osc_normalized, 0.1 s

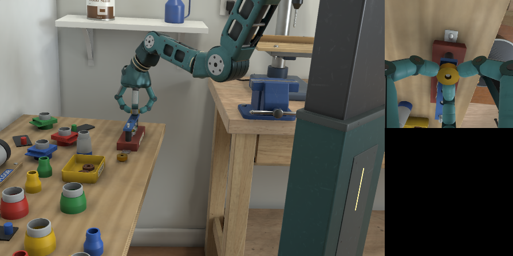R 546 27 70, 0 1 -100, -95 -32 -1, 25, tips 0 -23 136, 19 11 136, -15 9 136. Base. Camera -500 880 501, 65 -69 -33, -72 -70 6

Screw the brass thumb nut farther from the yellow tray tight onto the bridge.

[0.000, 0.000, 0.000, 0.000, 0.000, 0.000, 0.64, 0.000, -0.013, -0.002, 0.000, 0.000, 0.000, -0.005, 0.006, 0.000, 0.000, 0.000, 0.000]
